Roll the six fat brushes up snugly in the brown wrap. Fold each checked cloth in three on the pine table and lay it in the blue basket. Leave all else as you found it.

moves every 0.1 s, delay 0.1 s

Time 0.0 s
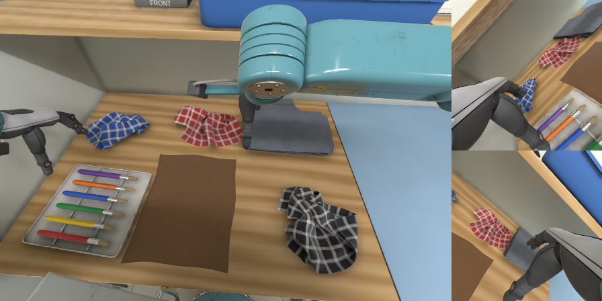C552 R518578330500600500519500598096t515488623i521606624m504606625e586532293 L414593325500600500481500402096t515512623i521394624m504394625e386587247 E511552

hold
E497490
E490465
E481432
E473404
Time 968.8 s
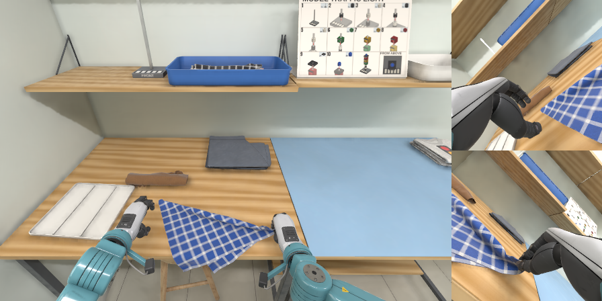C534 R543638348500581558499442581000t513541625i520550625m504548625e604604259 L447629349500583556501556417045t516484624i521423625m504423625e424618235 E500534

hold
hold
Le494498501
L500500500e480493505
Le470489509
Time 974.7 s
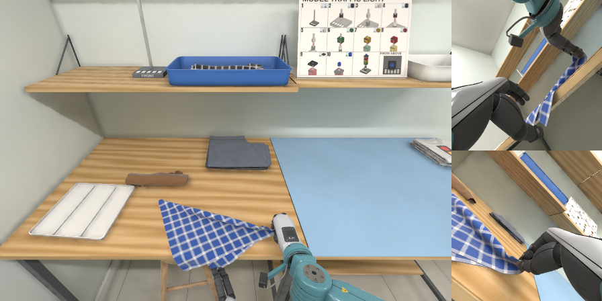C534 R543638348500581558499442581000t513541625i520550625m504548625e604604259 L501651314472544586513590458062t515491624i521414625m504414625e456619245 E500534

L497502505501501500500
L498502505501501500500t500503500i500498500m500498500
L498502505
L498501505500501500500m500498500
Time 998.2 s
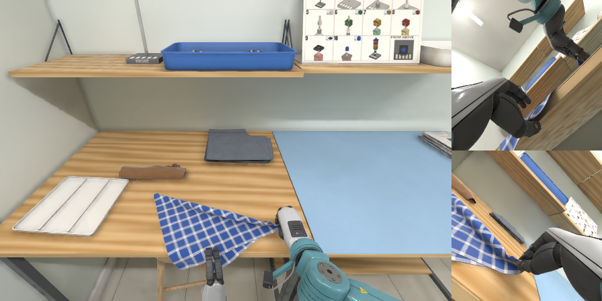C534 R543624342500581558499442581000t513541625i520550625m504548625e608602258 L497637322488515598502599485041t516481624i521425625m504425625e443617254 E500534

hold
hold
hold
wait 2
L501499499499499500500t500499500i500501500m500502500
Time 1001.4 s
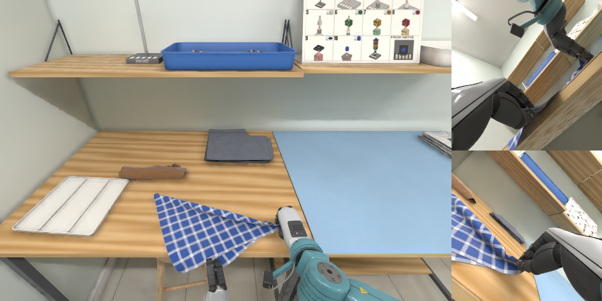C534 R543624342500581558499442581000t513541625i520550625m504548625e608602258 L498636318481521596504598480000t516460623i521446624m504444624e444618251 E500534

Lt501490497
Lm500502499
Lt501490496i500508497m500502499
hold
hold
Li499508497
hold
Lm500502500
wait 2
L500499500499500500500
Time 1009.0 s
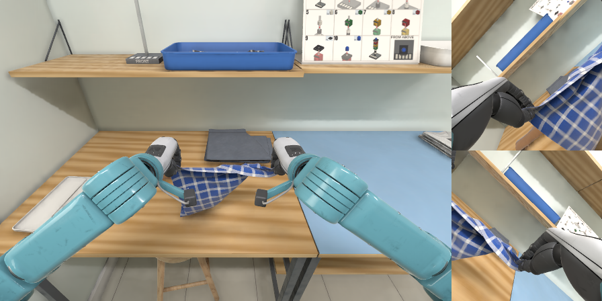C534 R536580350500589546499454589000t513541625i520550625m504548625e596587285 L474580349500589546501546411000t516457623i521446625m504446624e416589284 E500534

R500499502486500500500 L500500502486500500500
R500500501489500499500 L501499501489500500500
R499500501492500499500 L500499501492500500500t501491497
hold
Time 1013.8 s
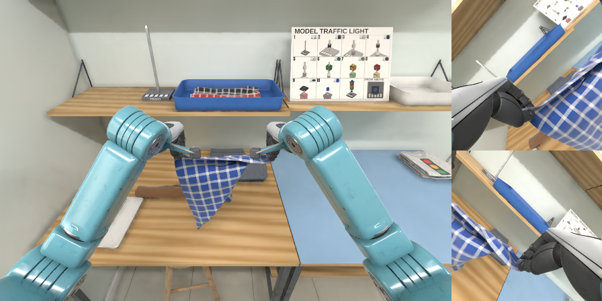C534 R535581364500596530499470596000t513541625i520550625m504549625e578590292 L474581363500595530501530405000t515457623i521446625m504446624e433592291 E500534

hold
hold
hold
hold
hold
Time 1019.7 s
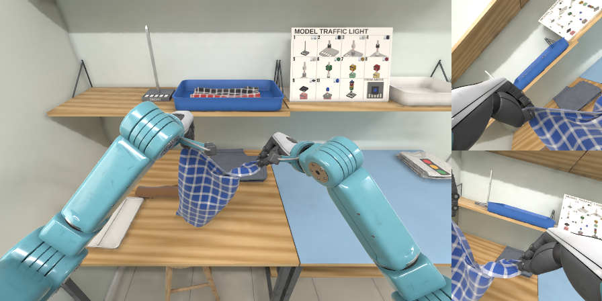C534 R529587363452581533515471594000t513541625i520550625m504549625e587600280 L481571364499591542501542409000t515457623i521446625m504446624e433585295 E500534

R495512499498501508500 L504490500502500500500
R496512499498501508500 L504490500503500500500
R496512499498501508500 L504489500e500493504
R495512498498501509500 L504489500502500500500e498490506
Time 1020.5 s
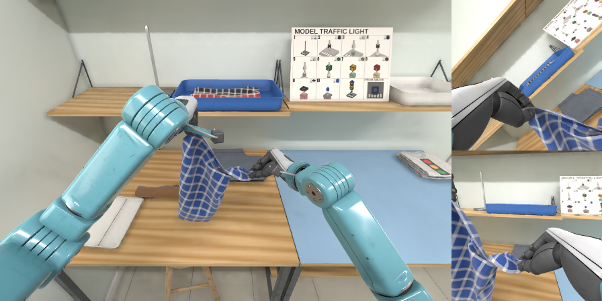C534 R524597362434569531525481595000t514540625i520550625m504548625e585607272 L485562365499588548501548412000t515457623i521446625m504446624e433578299 E500534

R495512499498501508500 L504490501502500500500
R495512499498501508500 L504490501502500500500
R496511499499501508500 L504491500502500500500e501493503
R497509499499501507500 L504492500502500500500e497491504
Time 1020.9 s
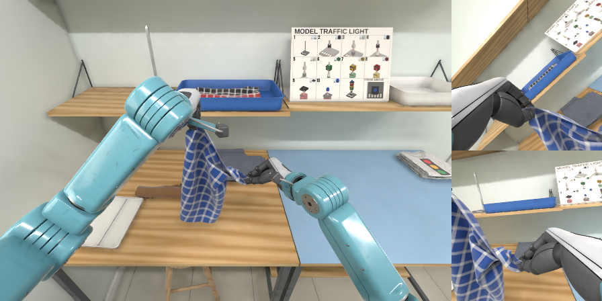C534 R522601361428563530527487595000t514540625i520550625m504548625e582610267 L486558365499587550501550413000t515457623i521446625m504446624e435576300 E500534

R497507499499501505500 L503494500e496491503
R498505500499500503500 L501496501501500500500e496493502
R499502500 Le497496501
hold
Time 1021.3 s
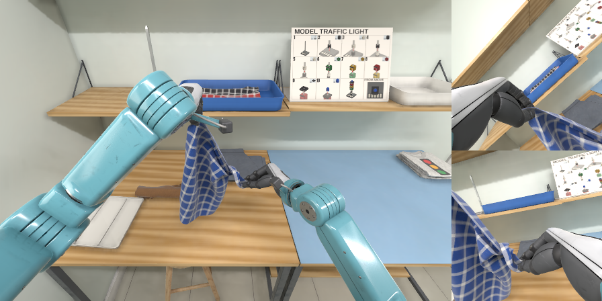C534 R521604361424558529529490595000t514540625i520550625m504548625e582612266 L487556365499586552501552414000t515457623i521446625m504446624e433573301 E500534

hold
hold
hold
Rt502512496i501495498m500501499
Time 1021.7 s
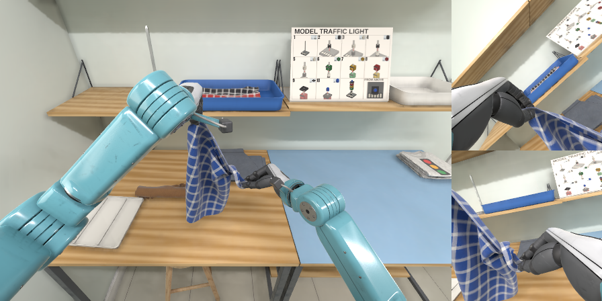C534 R521604361424558529529490595000t514540625i520550625m504548625e582612266 L487556365499586552501552414000t515457623i521446625m504446624e433573301 E500534

Rt502499498i501507500m500509500
Rt501490499i500508499m500513500
Rt502489499i500514500m501514500
Rt501489500i500513500
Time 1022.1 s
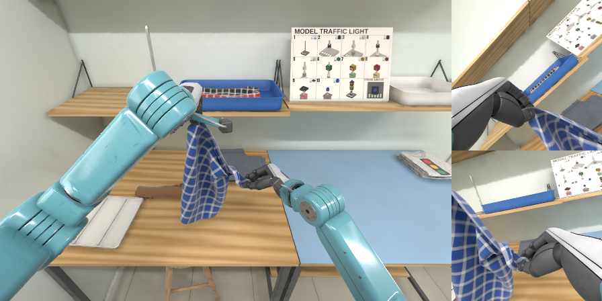C534 R521604361424558529529490595006t515536624i521555625m504558625e582612266 L487556365499586552501552414000t515457623i521446625m504446624e433573301 E500534

Rt500495500i500508500m500504500
Rt500499500i500502500
Rt500498500i500502500m500502500
Rt500492500i500508500m500508500
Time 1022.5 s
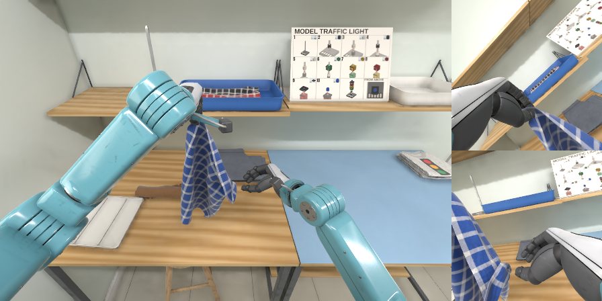C534 R521604361424558529529490595022t515528624i521565625m504565625e582612266 L487556365499586552501552414000t515457623i521446625m504446624e433573301 E500534

Rt500491500i500509500m500509500
hold
hold
hold
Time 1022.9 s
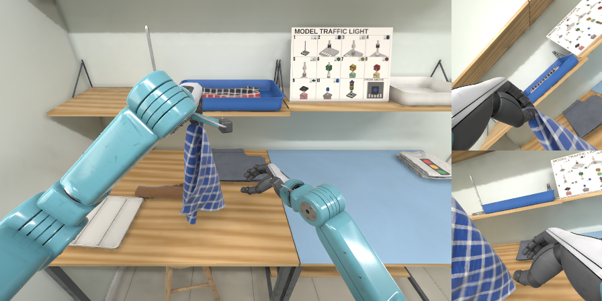C534 R521604361424558529529490595039t515520624i521574625m504574625e582612266 L487556365499586552501552414000t515457623i521446625m504446624e433573301 E500534

hold
hold
hold
hold
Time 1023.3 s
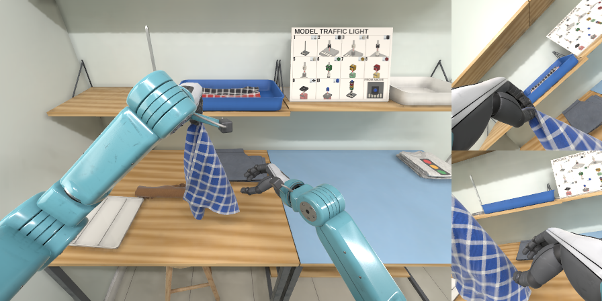C534 R521604361424558529529490595039t515520624i521574625m504574625e582612266 L487556365499586552501552414000t515457623i521446625m504446624e433573301 E500534

R502502499500500501500t500497500i500503500m500503500
R504504498500501502500t500495500i500505500m500505500
R507506496500501504500
R510508495500502505500
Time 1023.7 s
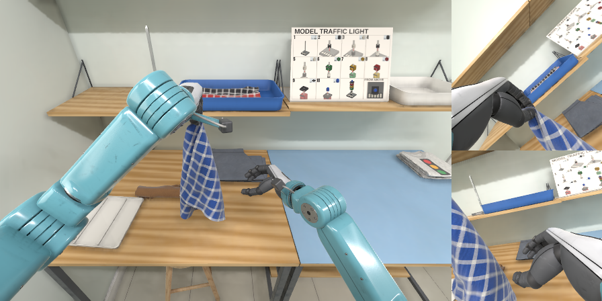C534 R522605360423556530530491595047t515516624i521578625m504578625e583613263 L487556365499586552501552414000t515457623i521446625m504446624e433573301 E500534

R512510494500502506500
R513511493500502507500
R514512493499502507500
R514513493499502507500
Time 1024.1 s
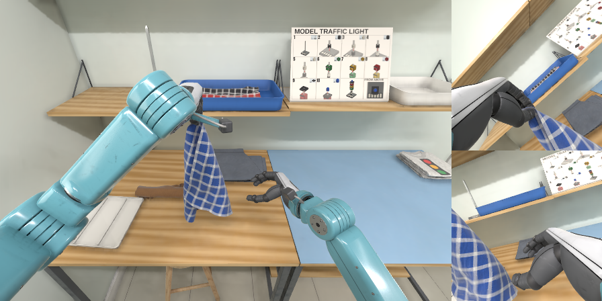C534 R527609358419549532533494594049t515515624i521579625m504579625e586615256 L487556365499586552501552414000t515457623i521446625m504446624e433573301 E500534

R514513493500502507500
R513512493500502507500
R512511494500502506500
R510510495500502506500
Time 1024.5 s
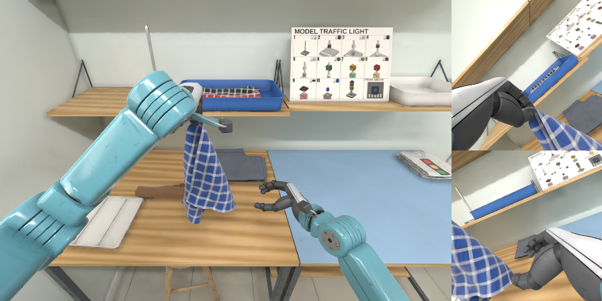C534 R533614355415540534537498593049t515515624i521579625m504579625e589616249 L487556365499586552501552414000t515457623i521446625m504446624e433573301 E500534

R508507496500502504500
R506505497499501503500
hold
hold
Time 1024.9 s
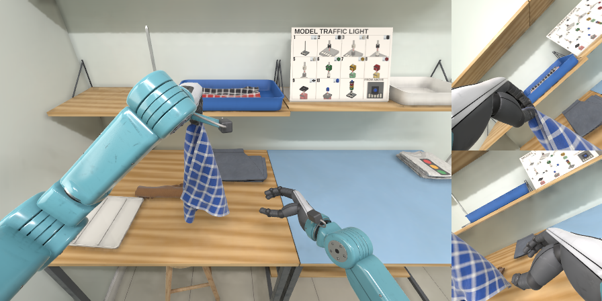C534 R535616353414536535538500592049t515515624i521579625m504579625e590616246 L487556365499586552501552414000t515457623i521446625m504446624e433573301 E500534

hold
hold
hold
hold
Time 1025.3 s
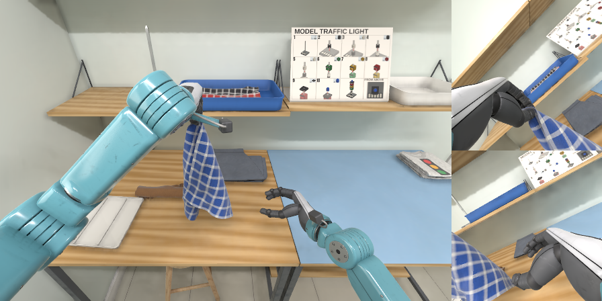C534 R535616353414536535538500592049t515515624i521579625m504579625e590616246 L487556365499586552501552414000t515457623i521446625m504446624e433573301 E500534

hold
hold
hold
hold
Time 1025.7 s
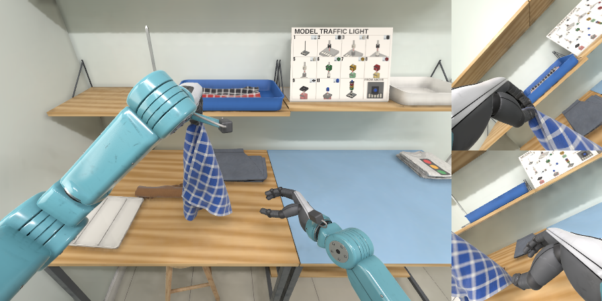C534 R535616353414536535538500592049t515515624i521579625m504579625e590616246 L487556365499586552501552414000t515457623i521446625m504446624e433573301 E500534

hold
hold
hold
hold
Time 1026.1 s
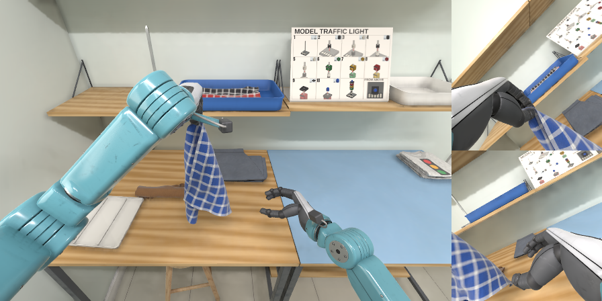C534 R535616353414536535538500592049t515515624i521579625m504579625e590616246 L487556365499586552501552414000t515457623i521446625m504446624e433573301 E500534

hold
hold
hold
hold
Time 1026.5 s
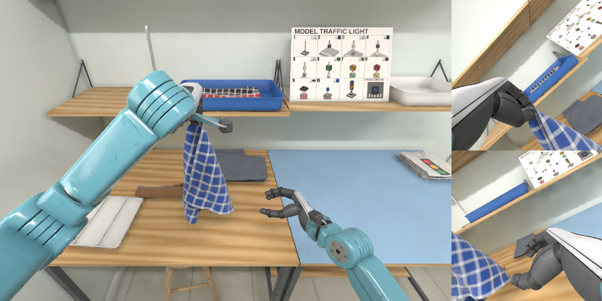C534 R535616353414536535538500592049t515515624i521579625m504579625e590616246 L487556365499586552501552414000t515457623i521446625m504446624e433573301 E500534

hold
hold
hold
hold
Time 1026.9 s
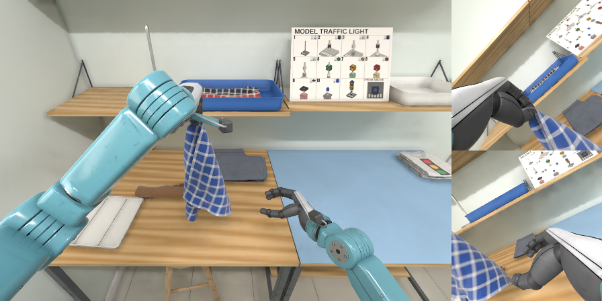C534 R535616353414536535538500592049t515515624i521579625m504579625e590616246 L487556365499586552501552414000t515457623i521446625m504446624e433573301 E500534

hold
hold
hold
hold
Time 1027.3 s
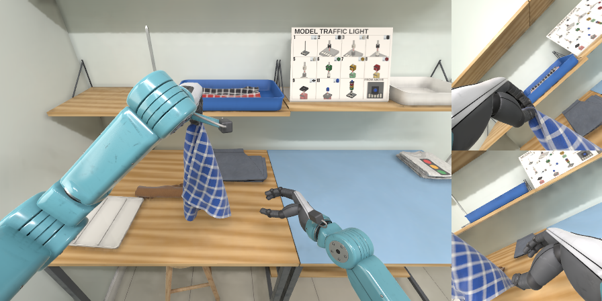C534 R535616353414536535538500592049t515515624i521579625m504579625e590616246 L487556365499586552501552414000t515457623i521446625m504446624e433573301 E500534

hold
hold
hold
hold
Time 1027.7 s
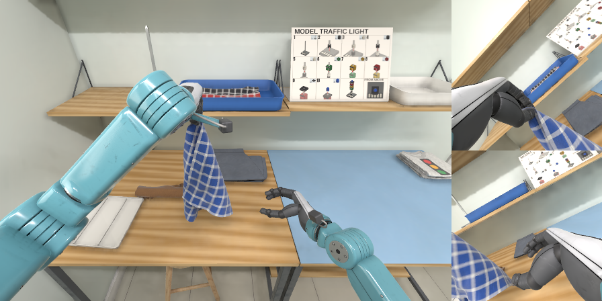C534 R535616353414536535538500592049t515515624i521579625m504579625e590616246 L487556365499586552501552414000t515457623i521446625m504446624e433573301 E500534

hold
hold
hold
hold
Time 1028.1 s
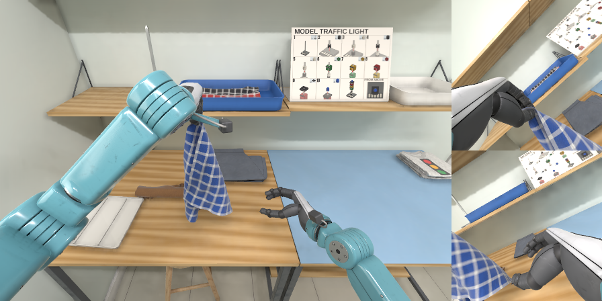C534 R535616353414536535538500592049t515515624i521579625m504579625e590616246 L487556365499586552501552414000t515457623i521446625m504446624e433573301 E500534

hold
hold
hold
hold
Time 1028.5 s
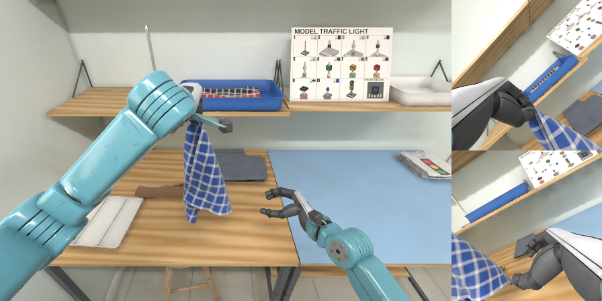C534 R535616353414536535538500592049t515515624i521579625m504579625e590616246 L487556365499586552501552414000t515457623i521446625m504446624e433573301 E500534

hold
hold
hold
hold
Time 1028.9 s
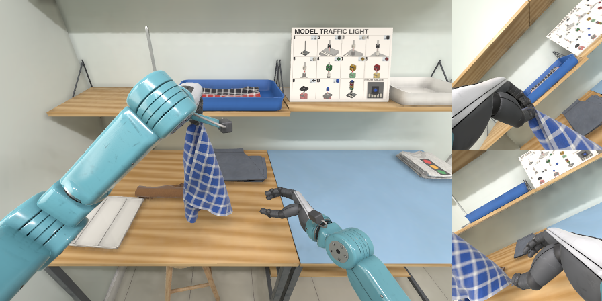C534 R535616353414536535538500592049t515515624i521579625m504579625e590616246 L487556365499586552501552414000t515457623i521446625m504446624e433573301 E500534

hold
hold
hold
hold
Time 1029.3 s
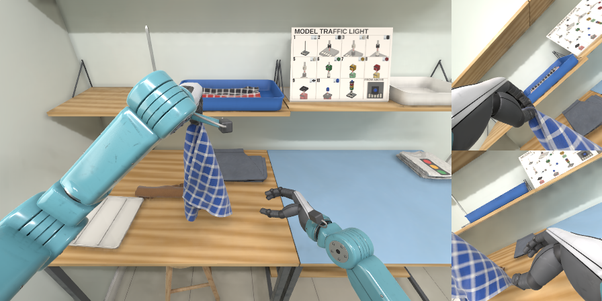C534 R535616353414536535538500592049t515515624i521579625m504579625e590616246 L487556365499586552501552414000t515457623i521446625m504446624e433573301 E500534

hold
R499502499 L500497500
R498504498501501500500 L500494500501500500500
R497508498501502501500 L500490500502500500500
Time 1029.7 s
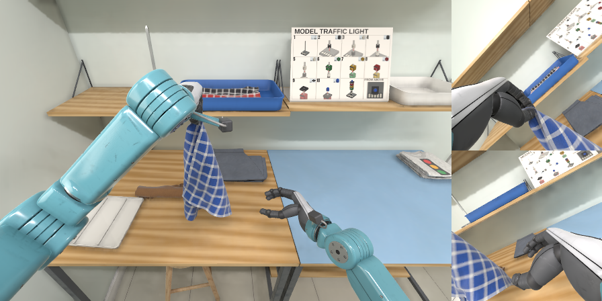C534 R535617353414536536539500592049t515515624i521579625m504579625e590616246 L487555365499585552501552415000t515457623i521446625m504446624e433572302 E500534

R497511497 L500487501502500500500
R495512496501502502500 L501484501502500500500
R495514496501502502500 L501482501503500500500
R494515496501502502500 L500481501503500500500
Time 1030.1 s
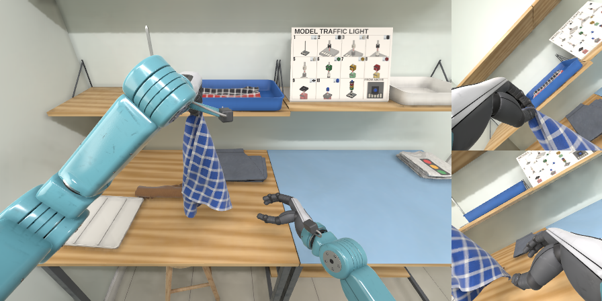C534 R533623352414533539542500591049t515515624i521579625m504579625e586618242 L487547366499583556501556417000t515457623i521446625m504446624e434569303 E500534

R494514496501502502500 L499481502503500500500
R494514496501502502500 L500482502503500500500
R495514496501502502500 L500481502503500500500e495484504
R495514496501503502500 L500481501503500500500e491479504
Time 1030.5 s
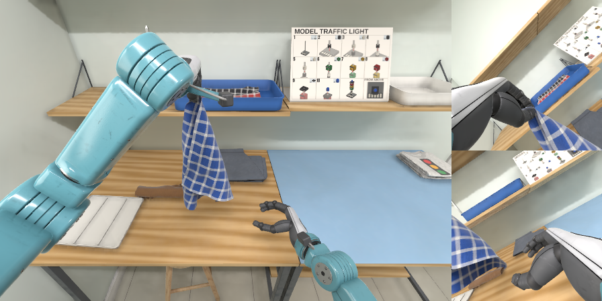C534 R531628350414530542544500590049t515515624i521579625m504579625e583619239 L487540367499581559501559419000t515457623i521446625m504446624e434563305 E500534

R494515495501503502500 L500481501503500500500e494483503
R494513496 L500483501503501499500e500488502
R496512497501501501500 L501485502503501499500
R497508498501501501500 L500489502502500500500
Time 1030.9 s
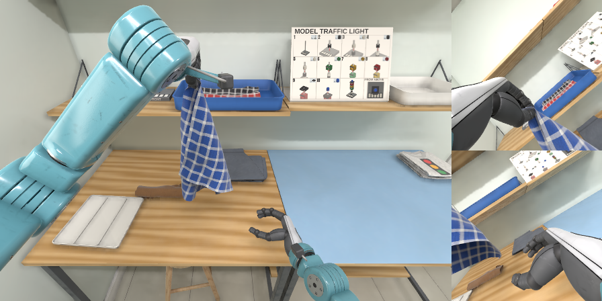C534 R529634349415528545547499588049t515515624i521579625m504579625e580620237 L487533368500578562501562422000t515457623i521446625m504446624e433558306 E500534

R498506498500501501500 L500493500
L500496500
L500499500
hold
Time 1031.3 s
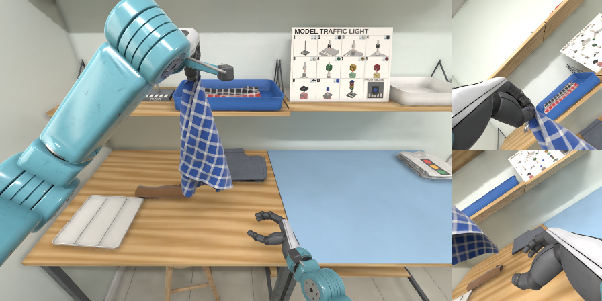C534 R528635348415527546547500588049t515515624i521579625m504579625e579620236 L487531368500578563501563422000t515457623i521446625m504446624e434556306 E500534

R500500500
hold
hold
hold
hold
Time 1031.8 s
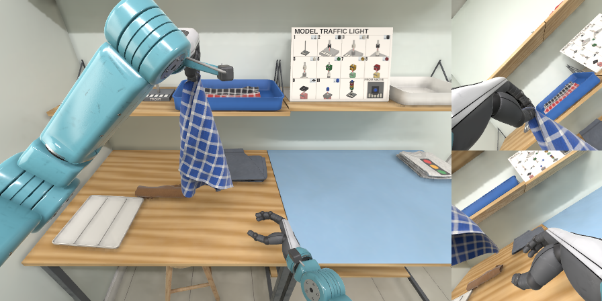C534 R528635348415527546547500588049t515515624i521579625m504579625e579620236 L487531368499578563501563422000t515457623i521446625m504446624e434556306 E500534

hold
hold
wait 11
R500500501 L500500500500502500500
R500500502 L500500500500504500500
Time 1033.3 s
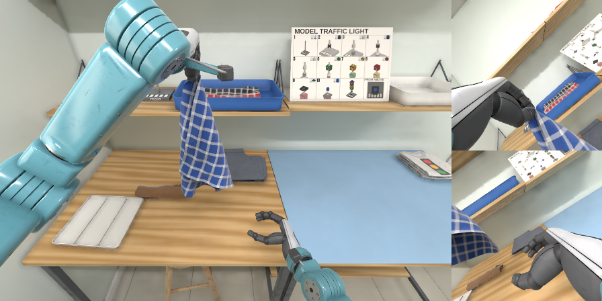C534 R528635348415527546547500588049t515515624i521579625m504579625e579620236 L487531368500578563500563422000t515457623i521446625m504446624e433557306 E500534

R501500504500499501500 L499500500500506500500
R501500505501498501500 L499500500500508500500
R501501506501497501500 L498499500501510500500
R502500506500497501500 L499499500501511500500
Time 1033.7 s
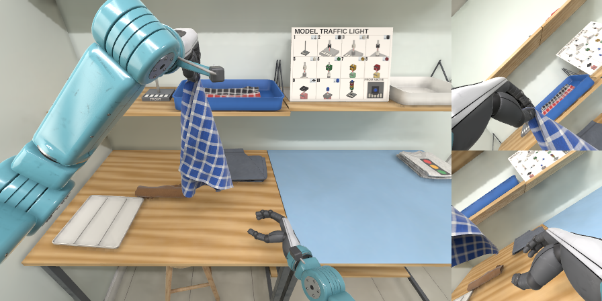C534 R528635350414525544546499589049t515515624i521579625m504579625e583619240 L487531368506578562493563422000t515457623i521446625m504446624e430558305 E500534

R502500506500497501500 L498500500500512500500
R502500507501498502500 L499500500500512500500
R502501507500498502500 L499500501500512500500
R502500507500497501500 L499501501500512500500
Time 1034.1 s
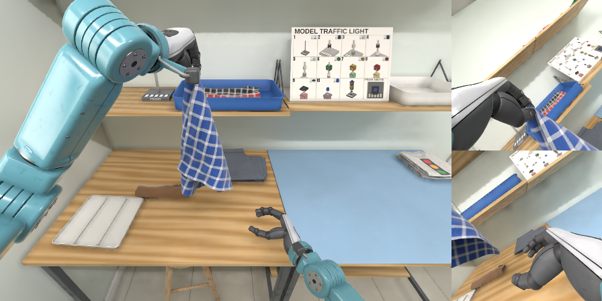C534 R529635353412523541542500591049t515515624i521579625m504579625e589617245 L487531368517577561479563425000t515457623i521446625m504446624e425561303 E500534

R502500507501497501500 L498500500500512499500
R502500507501497501500 L498500500500512499500
R502500506500497501500 L499500501500512500500
R502500506500497501500 L499500501500512500500
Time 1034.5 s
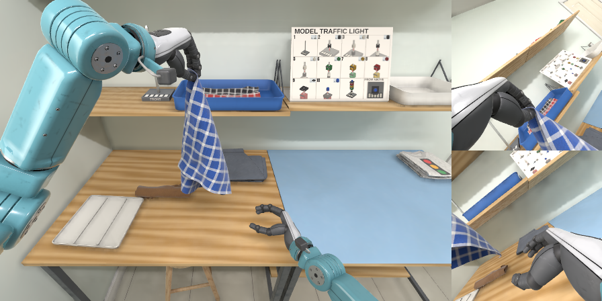C534 R530635356410521537538500593049t515515624i521579625m504579625e595612252 L487531368529577556465563431000t515457623i521446625m504446624e421562301 E500534

R502500507500498501500 L499500501500512500500
R502500507500498501500 L499500501500512500500
R501501507501497501500 L499500501500512500500
R502500507501497501500 L499500501500512500500
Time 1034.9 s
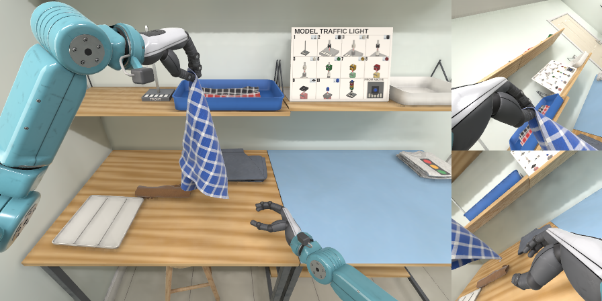C534 R530635358408520534535500594049t515515624i521579625m504579625e600607260 L487531368537577551454563437000t515457623i521446625m504446624e418562300 E500534

R502500507500497501500 L499500501500511500500
R502500506500497501500 L499500501500511500500
R502500506500498501500 L499500501500511500500
R502500505500498501500 L499500501500510500500
